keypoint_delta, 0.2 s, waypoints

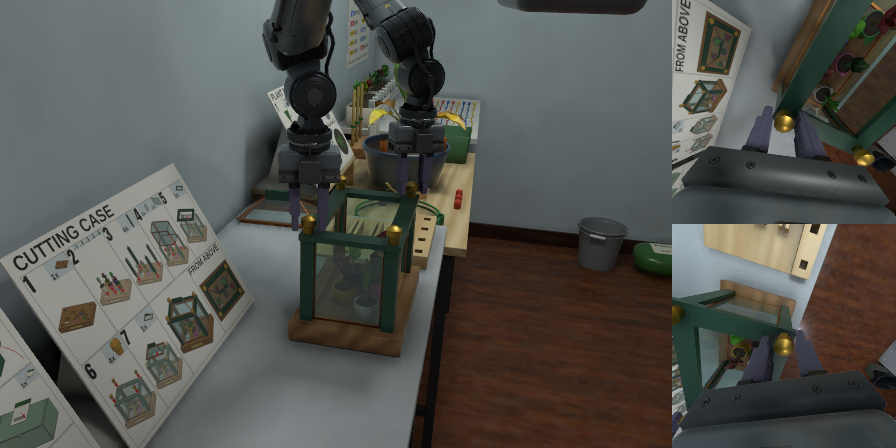R 156 361 1079, 0 100 0, 97 0 22, 33. L -35 362 890, 0 100 0, 100 0 6, 33. Base. Camera 571, 1 38 93, 100 -3 0

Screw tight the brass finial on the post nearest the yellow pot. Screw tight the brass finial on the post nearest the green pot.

R500501501531499468470499531 L500500500478500540522501461 B500500500
